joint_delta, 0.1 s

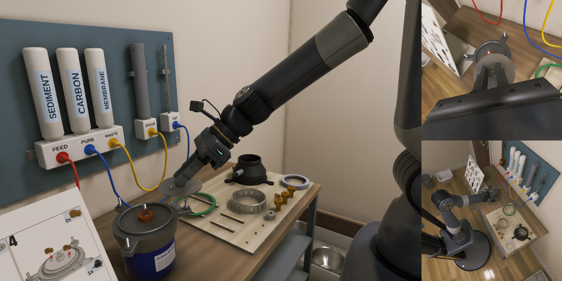R joints -18 19 109 -111 -24 -89, 488 226 214, 49 55 -68, 75 -66 1, 20. Torso joints 485. Base. Camera 100 582 457, 61 -73 -29, -77 -63 -4

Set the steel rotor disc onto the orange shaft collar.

R473521481494523528480 B500500500
